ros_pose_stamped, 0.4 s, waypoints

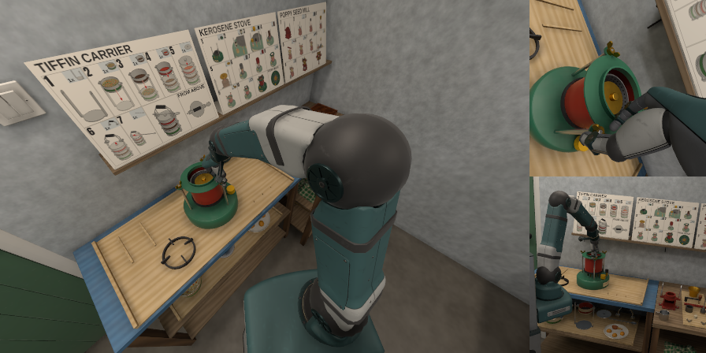R 503 243 250, 16 -29 -94, 55 82 -16, 15, tips 47 26 122, 21 68 125, 6 44 74. Base. Camera 17 161 773, 65 -10 -75, -15 -99 0
pose: {position: {x: 0.5028, y: 0.2429, z: 0.2503}, orientation: {x: 0.279, y: 0.946, z: -0.120, w: 0.117}}
gripper: {position: 0.0152}
thumb: {thumb_x: 0.0470, thumb_y: 0.0257, thumb_z: 0.1217}
index: {index_x: 0.0207, index_y: 0.0678, index_z: 0.1251}
middle: {middle_x: 0.0065, middle_y: 0.0439, middle_z: 0.0741}
base: {forward: 0.0000, left: 0.0000, turn_left: 0.000}

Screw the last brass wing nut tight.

pose: {position: {x: 0.5013, y: 0.2396, z: 0.2486}, orientation: {x: 0.370, y: 0.922, z: -0.077, w: 0.082}}
thumb: {thumb_x: 0.0470, thumb_y: 0.0258, thumb_z: 0.1217}
index: {index_x: 0.0207, index_y: 0.0680, index_z: 0.1251}
middle: {middle_x: 0.0065, middle_y: 0.0438, middle_z: 0.0741}
base: {forward: 0.0001, left: 0.0000, turn_left: 0.000}
